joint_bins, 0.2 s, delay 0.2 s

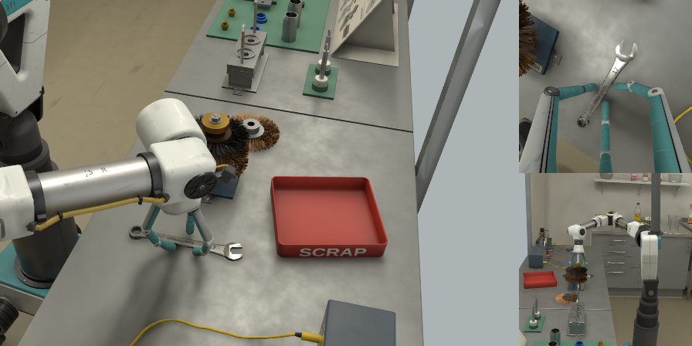R joints 106 56 -107 107 -79 74 -50, 487 -166 16, -2 18 -98, 13 -98 -18, 37, tips 0 -25 200, 22 12 200, -21 12 199. Torso joints 281. Base. Camera 764 -742 767, -19 72 -67, 95 32 7

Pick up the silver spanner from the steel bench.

128 128 128 128 128 128 128 53 128 129 128 127 128 128 129 128 128 128 128 128 128
